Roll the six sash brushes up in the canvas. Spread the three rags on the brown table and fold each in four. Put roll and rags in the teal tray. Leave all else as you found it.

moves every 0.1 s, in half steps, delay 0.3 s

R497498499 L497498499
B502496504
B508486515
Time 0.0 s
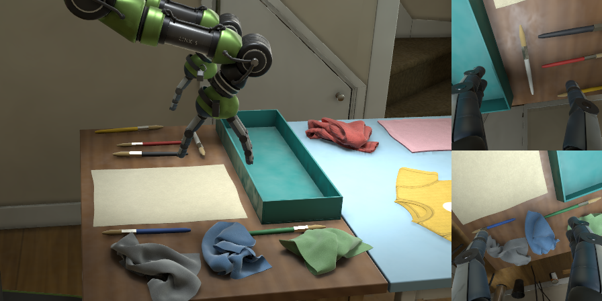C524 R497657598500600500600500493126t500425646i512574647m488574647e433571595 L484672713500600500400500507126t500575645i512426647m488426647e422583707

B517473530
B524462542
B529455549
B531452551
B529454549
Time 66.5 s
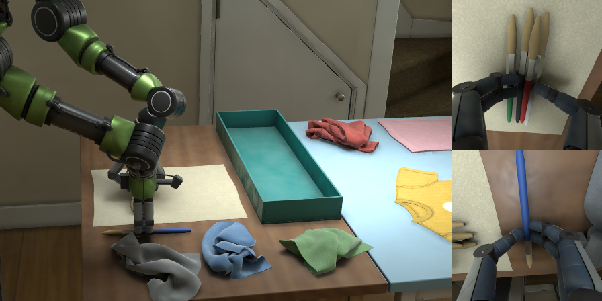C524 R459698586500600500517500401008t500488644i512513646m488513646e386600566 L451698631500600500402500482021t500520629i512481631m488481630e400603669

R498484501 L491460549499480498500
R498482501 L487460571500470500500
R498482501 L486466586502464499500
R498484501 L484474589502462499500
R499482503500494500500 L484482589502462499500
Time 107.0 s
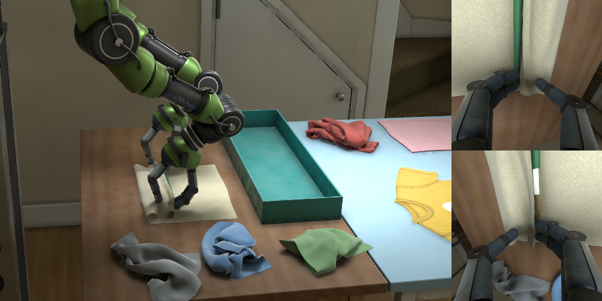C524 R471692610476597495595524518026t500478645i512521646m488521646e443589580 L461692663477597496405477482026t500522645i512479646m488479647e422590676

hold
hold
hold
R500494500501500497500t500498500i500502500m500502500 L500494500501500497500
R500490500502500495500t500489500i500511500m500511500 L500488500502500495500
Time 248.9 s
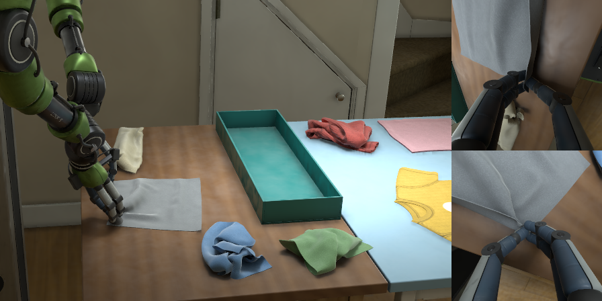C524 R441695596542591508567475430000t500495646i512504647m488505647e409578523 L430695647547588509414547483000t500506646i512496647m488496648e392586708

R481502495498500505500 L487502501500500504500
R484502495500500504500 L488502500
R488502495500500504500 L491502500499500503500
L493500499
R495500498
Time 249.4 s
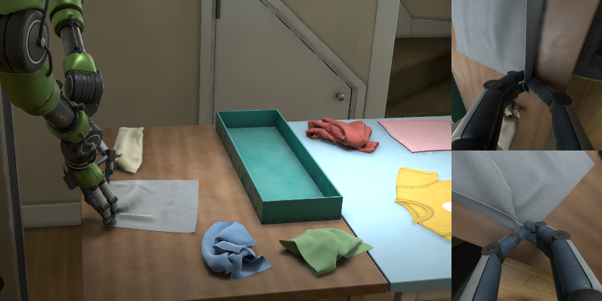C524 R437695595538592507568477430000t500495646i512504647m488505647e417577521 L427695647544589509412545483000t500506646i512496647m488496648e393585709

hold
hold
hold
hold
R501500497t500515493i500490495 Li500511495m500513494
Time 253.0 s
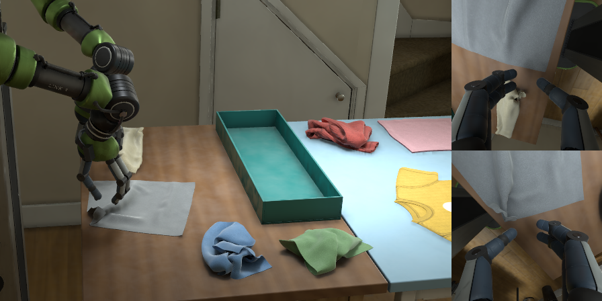C524 R439680590514599502594487469032t500475645i512524647m488524646e385578545 L428680648517598503403518481032t500525645i512476646m488476647e378584702

R497498506497464502500 L516502480497480506500
R497498506497462502500 L516506480497480506500
R497498506496462500500 L514508480497480506500
R496500505496462500500 L514510480497480506500
R496500505497462502500 L514512480497480506500
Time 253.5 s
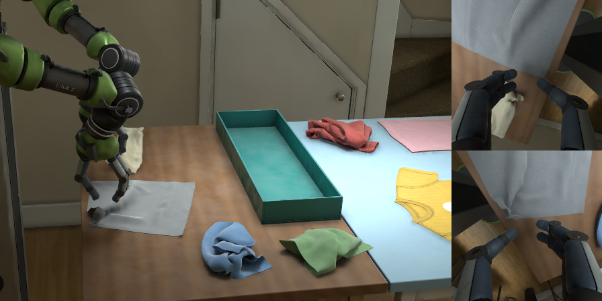C524 R438679591513599504599488493032t500475645i512524647m488524646e390580542 L430680645513599504406513468032t500525645i512476646m488476647e381586698

R496500505497462502500 L515514482497480506500
R497498506497462502500 L512518484497482506500
R496498505497462502500 L512520484497484506500
R496500505498462501500 L508522486497486506500
R496502505498462501500 L509522488496488505500
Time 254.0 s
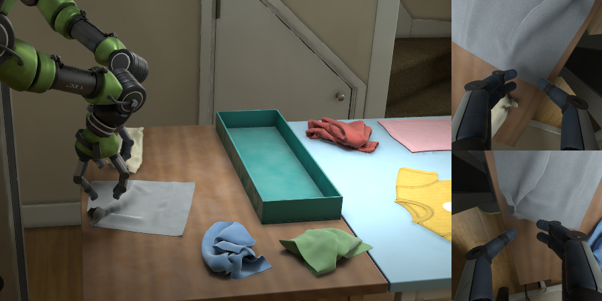C524 R438679592511599504597489523032t500475645i512524647m488524646e397581539 L434683640507600503412508454032t500525645i512476646m488476647e385588694

R496502505497462502500 L507524492497490504500
R496502505497462502500 L506526494497492504500
R496502505497462502500 L506526494497494504500
R497502504497462502500 L504526495497494504500
R497504504497462502500 L503526496
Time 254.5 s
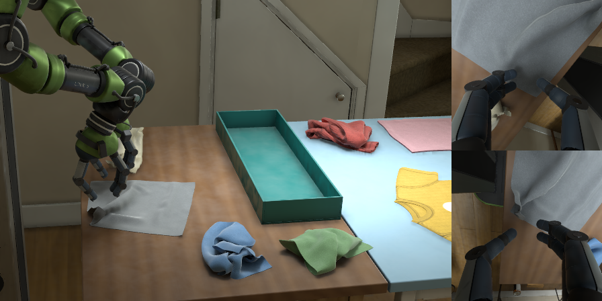C524 R437679593508600505586491551032t500475645i512524647m488524646e403583538 L436688638503600501417503445032t500525645i512476646m488476647e389589690

R497506504497462502500 L503528496498496501500
R495510503495462503500 L501528497
R497512502496468505500 L500524500
R497516504496476505500 L500518500
R499512503497486502500 L500512500
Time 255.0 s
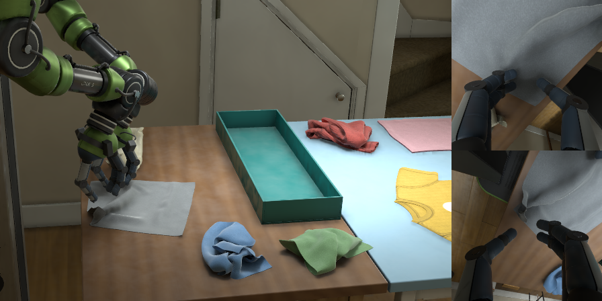C524 R436680594505600504567493574032t500475645i512524647m488524646e408584538 L436695636500600500419500442032t500525645i512476646m488476647e392590687

R498506501
hold
hold
R499504498500506500500t500501500i500499500 Lm500500501
R501510497500514500500t500504499i500497499m500497499 Li500500501
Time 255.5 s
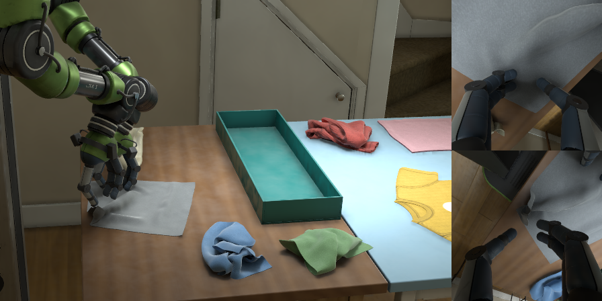C524 R436683594503600502556497583032t500475645i512524647m488524646e411585540 L437697636501600500419500442032t500525645i512476646m488476646e394590686

R500520496499526503500t500503500i500496500m500497500
R500526496499532503500t500503499i500497499
R500530496498530501500t500507498i500494499m500494499
R500530496498526501500t500501500i500499500m500499500
R500532496498520501500t500505499i500496499m500496499
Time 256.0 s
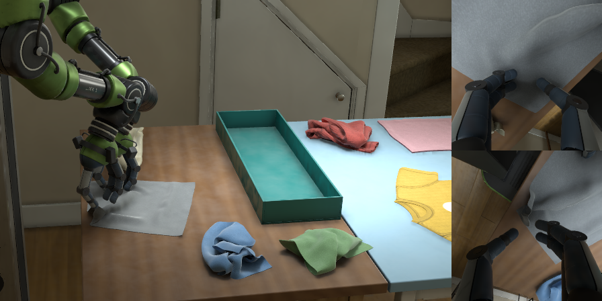C524 R436686593502600502566498575026t500478645i512521646m488521646e409586542 L437697636501600500419501441031t500525645i512476647m488476646e393590686

R498532497497516504500t500497502i500502501m500502501
R499526498
R500520500498506501500i500502501m500502501
Li500499500
hold
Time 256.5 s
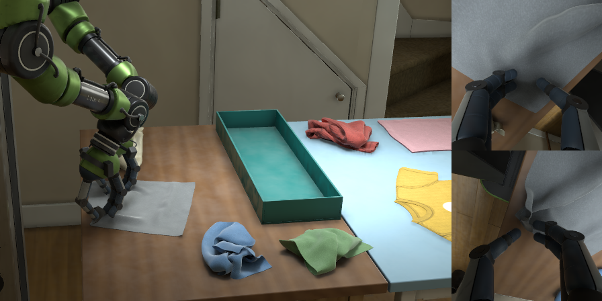C524 R435693593500600500577500564022t500480645i512519646m488519646e410587546 L437697636501600500419501441031t500525645i512476647m488476646e393590686

hold
Rt500505500i500496500m500495500 Li500499501
Rt500506500i500495500 Lm500499501
Rt500506500i500495500m500494500
R500500500t500506500i500495500m500494500
Rt500506500i500495500m500494500
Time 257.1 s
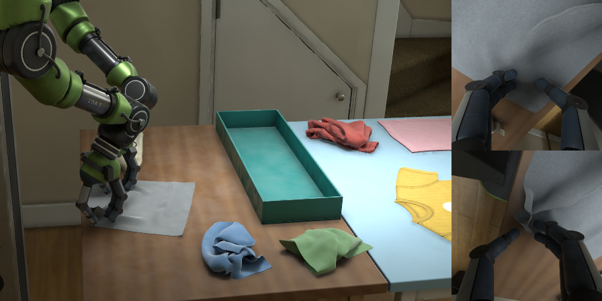C524 R435694593501600499578500563017t500483646i512517647m488517647e410587547 L437697636501600500419501441031t500525645i512476647m488476646e393590686

Rt500506500i500495500m500494500
Rt500506500i500495500m500494500
Rt500505500i500495500m500494500 Li500498500
Rt500506500i500494500m500494500
Rt500506500i500494500m500494500
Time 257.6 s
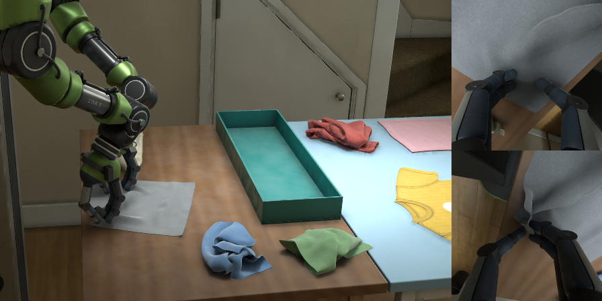C524 R435694593501600499578500563001t500491646i512510647m488508647e410587547 L437697636501600500419501441031t500525645i512476647m488476647e393590686

Ri500494499m500495499
Ri500497499m500497499
Rt500512494i500491496m500491496
Rt500518490i500485493m500486493
Rt500522487i500482491m500482491 Li500500501
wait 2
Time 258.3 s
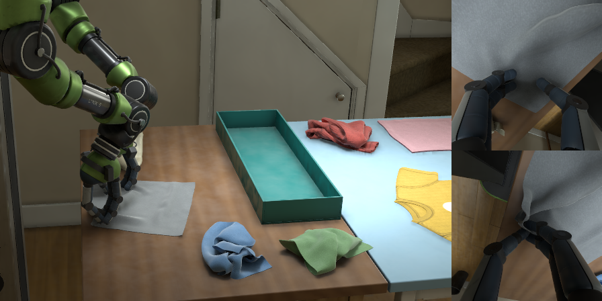C524 R435694593500600499578500563000t500497646i512506647m488502647e410587547 L437697636501600500419501442032t500525645i512476647m488476647e393590686

Rm500485492
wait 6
Lm500498501
Li500499500
hold
hold
hold
Li500500499
Li500501500
R496500497502498499500 L498504501498498501500i500501500
R494500494503494498500
R492500491506490494500 L498504501498496501500
R490498487508488493500 L497504499501494502500
R488498486507486492500 L497504499501492502500
R487500485507486492500 L498504501500492500500
